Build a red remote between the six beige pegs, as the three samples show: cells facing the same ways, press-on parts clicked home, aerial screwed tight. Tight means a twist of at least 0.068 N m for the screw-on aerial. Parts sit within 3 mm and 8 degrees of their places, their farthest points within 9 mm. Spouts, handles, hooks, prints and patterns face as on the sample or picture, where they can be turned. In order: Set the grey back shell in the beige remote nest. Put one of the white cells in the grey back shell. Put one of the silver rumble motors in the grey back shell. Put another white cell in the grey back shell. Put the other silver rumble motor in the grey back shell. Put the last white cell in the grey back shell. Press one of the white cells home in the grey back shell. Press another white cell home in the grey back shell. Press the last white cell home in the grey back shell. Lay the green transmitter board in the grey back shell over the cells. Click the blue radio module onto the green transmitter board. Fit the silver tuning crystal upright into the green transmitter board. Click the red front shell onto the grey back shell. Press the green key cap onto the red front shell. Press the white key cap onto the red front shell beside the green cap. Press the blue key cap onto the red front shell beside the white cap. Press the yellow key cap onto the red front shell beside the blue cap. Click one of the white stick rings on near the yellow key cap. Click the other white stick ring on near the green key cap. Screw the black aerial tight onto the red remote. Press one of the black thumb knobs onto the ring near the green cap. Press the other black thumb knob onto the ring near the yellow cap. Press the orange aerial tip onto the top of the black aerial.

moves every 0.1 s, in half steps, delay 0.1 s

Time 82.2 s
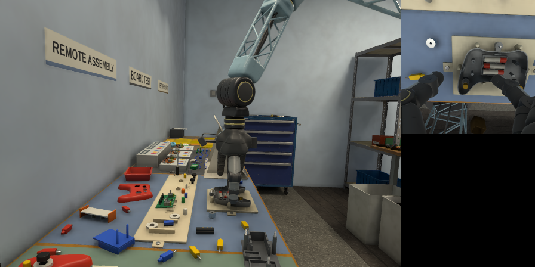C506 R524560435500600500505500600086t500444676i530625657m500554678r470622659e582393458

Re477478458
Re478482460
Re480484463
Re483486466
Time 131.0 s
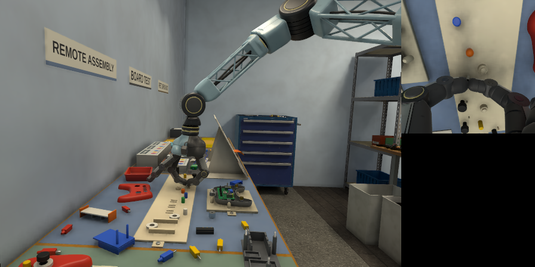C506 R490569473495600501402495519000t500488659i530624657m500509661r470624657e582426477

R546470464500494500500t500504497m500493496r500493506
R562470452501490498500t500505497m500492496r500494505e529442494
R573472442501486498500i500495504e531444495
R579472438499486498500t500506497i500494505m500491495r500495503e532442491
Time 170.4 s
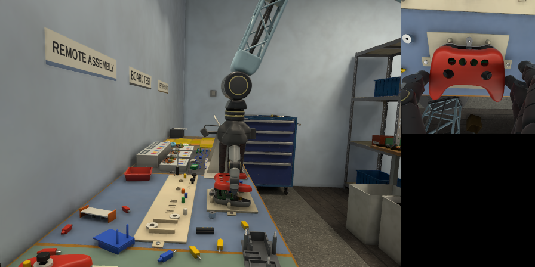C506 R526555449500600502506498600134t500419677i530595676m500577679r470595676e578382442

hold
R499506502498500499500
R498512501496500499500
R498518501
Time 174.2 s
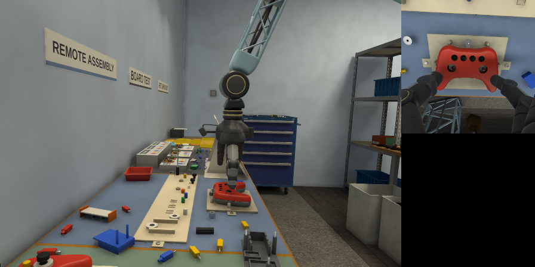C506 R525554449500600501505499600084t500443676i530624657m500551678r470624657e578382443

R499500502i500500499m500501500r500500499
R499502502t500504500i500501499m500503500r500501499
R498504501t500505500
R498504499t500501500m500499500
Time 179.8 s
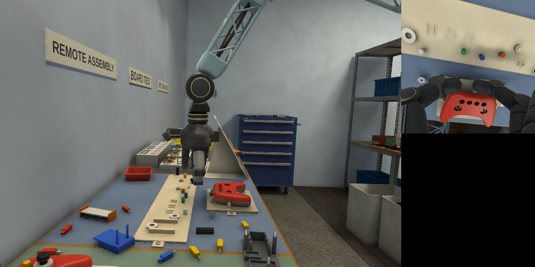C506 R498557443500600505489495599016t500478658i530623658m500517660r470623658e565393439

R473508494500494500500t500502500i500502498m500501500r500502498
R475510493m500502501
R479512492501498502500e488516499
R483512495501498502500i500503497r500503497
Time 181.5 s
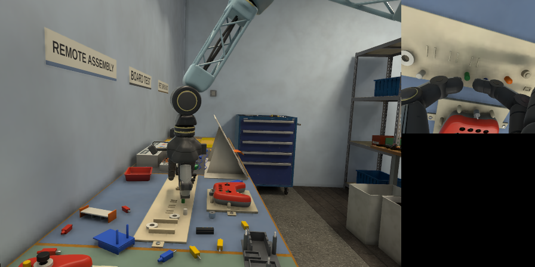C506 R489567440499600505485495599014t500480658i530622659m500517660r470622659e556403437

R500512500
hold
hold
hold
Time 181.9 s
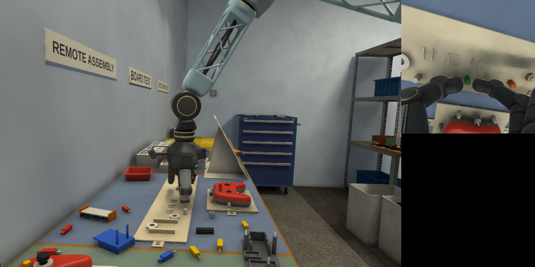C506 R489569440499600505485495599014t500480658i530622659m500517660r470622659e555405437

Rt500502500i500502498m500498500r500502498
Rt500505500m500495500
Rt500505500m500495500
Rt500505500m500495500
Rt500504500m500495500
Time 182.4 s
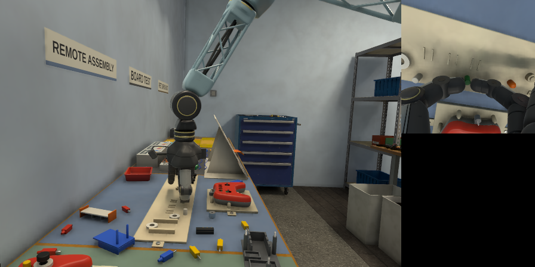C506 R489569440499600505485495599006t500484658i530621660m500513660r470621660e555405437

Rt500504500m500495500
Rt500500499m500497498
Rt500502497i500501499m500495496r500501499
R502500499i500499501r500499501
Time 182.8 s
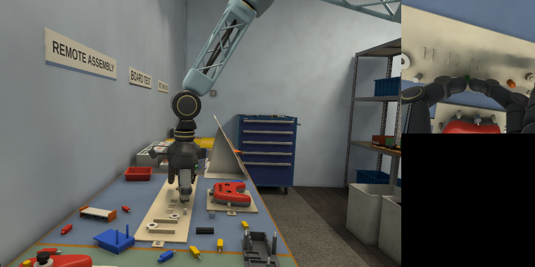C506 R489569440499600505485495599003t500485659i530621660m500511661r470621660e555405437

R504488499500498500500t500505498i500498502m500494497r500498502
R512476501500492500500t500505498i500497502m500493497r500497502
R526468504500468500500t500506498i500497503m500492497r500497503e532472524
R541468504498442499500t500506497i500497503m500491496r500497503
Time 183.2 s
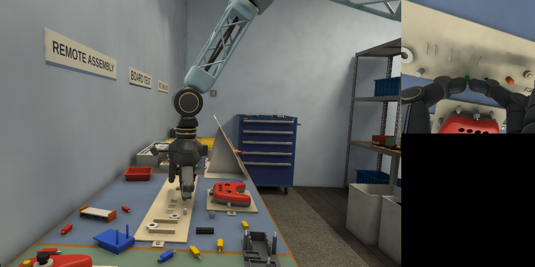C506 R491566440499600505480495598003t500485658i530618663m500511660r470618663e557403437

R546470505498424499500i500493505m500490495r500493505
R544474505499416498500t500507496i500494504r500494504
R541478504499414498500i500497502m500489494r500497502e556488558
R543480504497414497500t500508495i500502499m500488493r500502499
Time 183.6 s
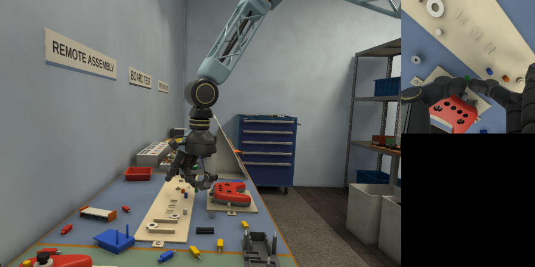C506 R500560440497600504426495568002t500485658i530607671m500511661r470607671e569396448

R544480507497414497500
R543480504499414498500i500502499m500487493r500502499e555498554
R545480503499414498500
R546482505499420498500t500509495i500498501r500498501
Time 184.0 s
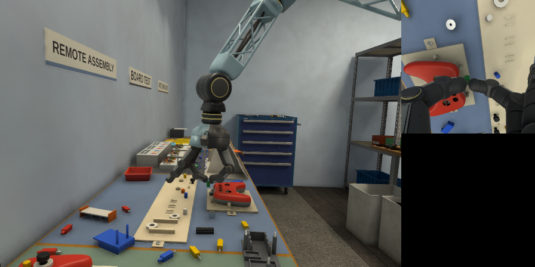C506 R509556441497600501401497512002t500485659i530610669m500511661r470610669e581395459

R543490504498438499500
R533498501498460499500e532502526
R520502502501480498500e518506518
R508502502501494498500e505504506
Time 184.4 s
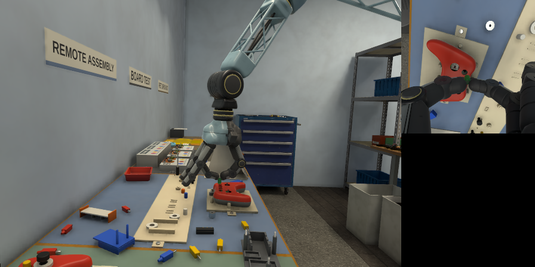C506 R516554442497600499402497480002t500485659i530604673m500511661r470604673e587395464

hold
hold
R500508500
R501518498
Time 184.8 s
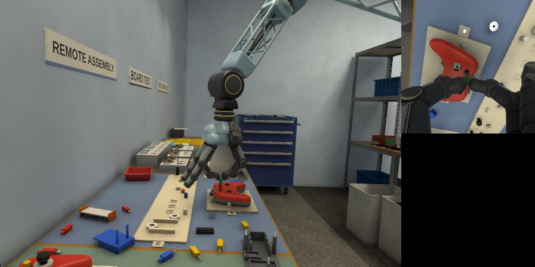C506 R516555442497600500402497479002t500485659i530604673m500511661r470604673e587396464

R501522498
R500518500
R500514500
R500510500
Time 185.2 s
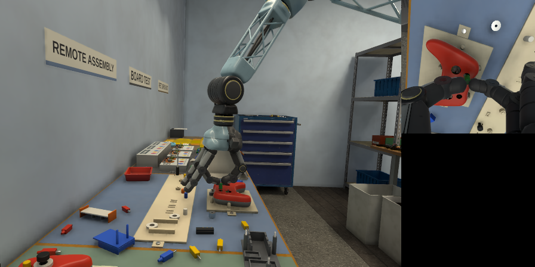C506 R516559442498600500402498480002t500485659i530604673m500511661r470604673e585398464

R500508500
R500506500
hold
R501502498
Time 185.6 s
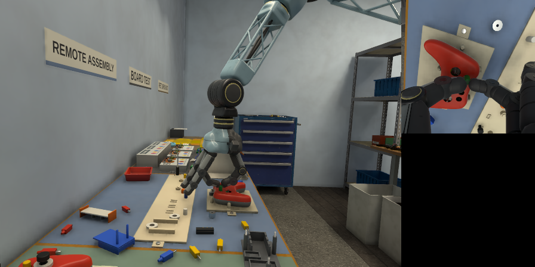C506 R516560442498600500402498480002t500485659i530604673m500511661r470604673e584399464

hold
hold
R500492500
R500482500
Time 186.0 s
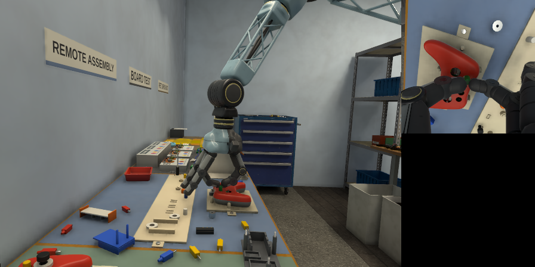C506 R516560442498600500402498480002t500485659i530604673m500511661r470604673e584399464

R500472500
R500470500e519486506
R500480500e517492507
Re507498504
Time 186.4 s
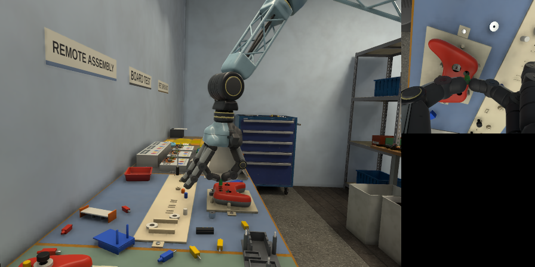C506 R516555442497600500402497479002t500485659i530604673m500511661r470604673e586396464

hold
hold
hold
R502508501
R502518501
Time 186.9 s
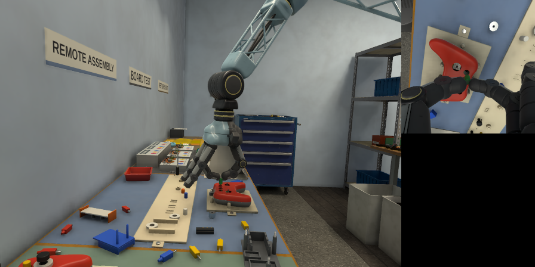C506 R516555442497600500402497480002t500485659i530604673m500511661r470604673e587396465

R500522500
R500520500
R500514500
R500510500
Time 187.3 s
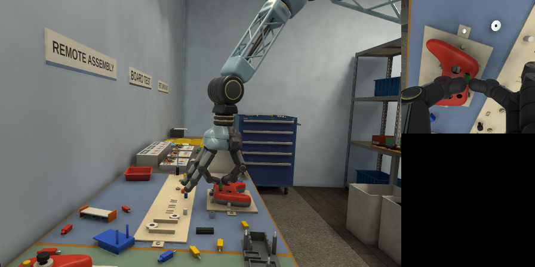C506 R517559442498600500402498480002t500485659i530604673m500511661r470604673e585398465

R500508500
R500508500
hold
hold
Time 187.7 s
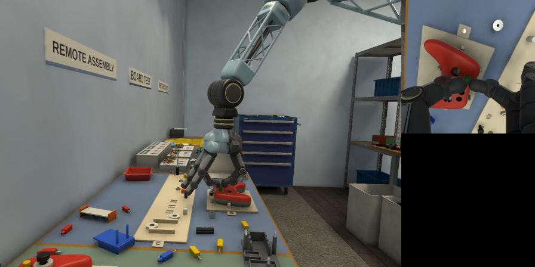C506 R517561442498600500402498480002t500485659i530604673m500511661r470604673e584399465

hold
R501502498t500510494i500504497m500485492r500504497
R501506498t500510493m500484490
R500508500
R500508500
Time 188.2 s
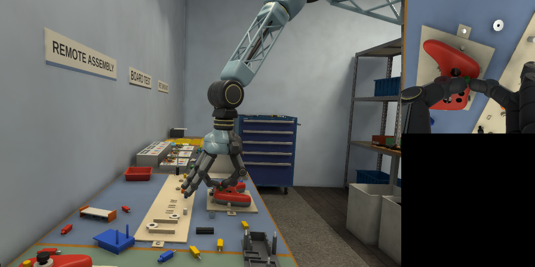C506 R517561442498600500402498480002t500485659i530602674m500511661r470602674e584399465

R502508501
R502512501
R502514501m500484491
R502514499
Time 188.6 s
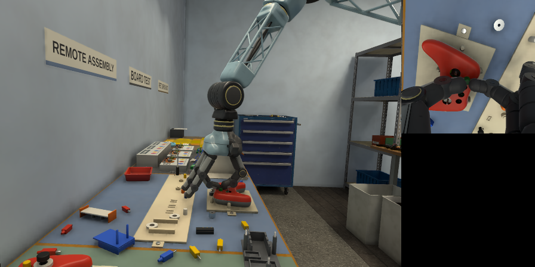C506 R516562442497600500402497480003t500485658i530602674m500511660r470602674e583400465

hold
R502514501498500499500
hold
hold
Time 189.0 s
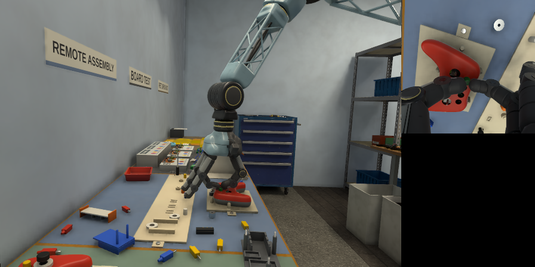C506 R516562442497600499402497480003t500485657i530602674m500511660r470602674e583400465

R502508499t500508497i500505497m500487494r500505497
R502504499t500503499i500502499m500495498r500502499
R502500501t500499500i500501500m500500501r500501500
R500498500i500499500m500501500r500499500
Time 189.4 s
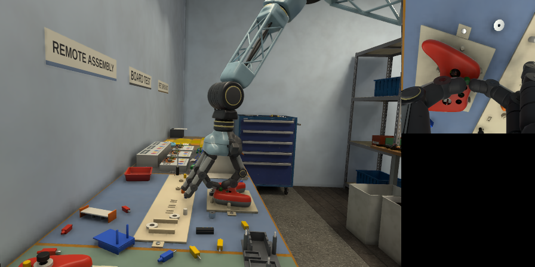C506 R517562442497600499402497480003t500485658i530603674m500511660r470603674e583400465

R500490500t500499500
R499480498t500500499i500498501m500501500r500498501
R492476491t500498500i500503499m500503500r500503499e507488498
R480480482500502500500t500496500i500513492m500506500r500513492e496494493
